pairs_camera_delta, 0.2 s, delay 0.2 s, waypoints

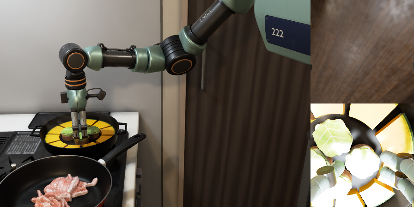R -226 86 1142, 1 91 41, 19 40 -90, 45, tips 0 -31 145, 12 31 146, -12 31 147. L 457 648 826, -3 96 29, 89 -10 43, 126, tips 0 75 145, 12 -74 147, -12 -74 147. Base. Camera 1488, -1 -91 -41

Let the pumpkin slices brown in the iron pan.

R: position x=+4 y=-46 z=-11 rotation rx=+5.6 ry=-2.2 rz=+4.9 grip=-5 thumb thumb_x=+0 thumb_y=+3 thumb_z=+0 index index_x=+0 index_y=-2 index_z=+0 middle middle_x=+0 middle_y=-3 middle_z=+0 | L: position x=+0 y=+0 z=+0 | base forward=+1 left=-1 turn_left=+0.0
